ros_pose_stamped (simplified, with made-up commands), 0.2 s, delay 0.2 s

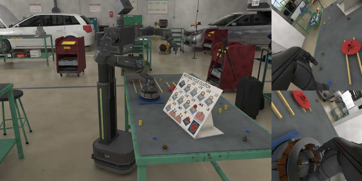R 436 -247 946, 14 -21 -97, 81 59 -1, 45, tips 14 1 106, 13 82 106, 5 37 62, -9 34 56, -18 33 50. L 452 301 1139, 0 0 -100, -91 42 0, 34, tips 13 -8 105, 13 -71 105, 5 -37 62, -8 -34 56, -18 -33 50. Base. Camera 1081 -1905 1504, -40 86 -31, 91 42 0
right_pose: {position: {x: 0.4358, y: -0.2468, z: 0.9457}, orientation: {x: 0.450, y: 0.884, z: -0.064, w: 0.109}}
right_gripper: {position: 0.0452}
right_thumb: {thumb_x: 0.0144, thumb_y: 0.0013, thumb_z: 0.1062}
right_index: {index_x: 0.0129, index_y: 0.0818, index_z: 0.1059}
right_middle: {middle_x: 0.0054, middle_y: 0.0365, middle_z: 0.0625}
right_ring: {ring_x: -0.0088, ring_y: 0.0335, ring_z: 0.0558}
right_little: {little_x: -0.0183, little_y: 0.0328, little_z: 0.0504}
left_pose: {position: {x: 0.4521, y: 0.3009, z: 1.1385}, orientation: {x: -0.539, y: 0.842, z: -0.001, w: 0.000}}
left_gripper: {position: 0.0336}
left_thumb: {thumb_x: 0.0127, thumb_y: -0.0077, thumb_z: 0.1045}
left_index: {index_x: 0.0128, index_y: -0.0709, index_z: 0.1055}
left_middle: {middle_x: 0.0053, middle_y: -0.0369, middle_z: 0.0624}
left_ring: {ring_x: -0.0080, ring_y: -0.0337, ring_z: 0.0558}
left_little: {little_x: -0.0181, little_y: -0.0331, little_z: 0.0503}
base: {forward: 0.0000, left: 0.0000, turn_left: 0.000}

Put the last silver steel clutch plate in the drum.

right_pose: {position: {x: 0.4349, y: -0.2465, z: 0.9298}, orientation: {x: 0.450, y: 0.884, z: -0.063, w: 0.110}}
right_gripper: {position: 0.0806}
right_thumb: {thumb_x: 0.0123, thumb_y: -0.0355, thumb_z: 0.0882}
right_index: {index_x: 0.0134, index_y: 0.1156, index_z: 0.0860}
right_middle: {middle_x: 0.0054, middle_y: 0.0366, middle_z: 0.0628}
right_ring: {ring_x: -0.0088, ring_y: 0.0335, ring_z: 0.0559}
right_little: {little_x: -0.0176, little_y: 0.0328, little_z: 0.0501}
left_pose: {position: {x: 0.4519, y: 0.3011, z: 1.1385}, orientation: {x: -0.539, y: 0.842, z: -0.001, w: 0.000}}
left_thumb: {thumb_x: 0.0128, thumb_y: -0.0077, thumb_z: 0.1045}
left_middle: {middle_x: 0.0053, middle_y: -0.0370, middle_z: 0.0624}
left_ring: {ring_x: -0.0081, ring_y: -0.0344, ring_z: 0.0553}
left_little: {little_x: -0.0180, little_y: -0.0332, little_z: 0.0503}
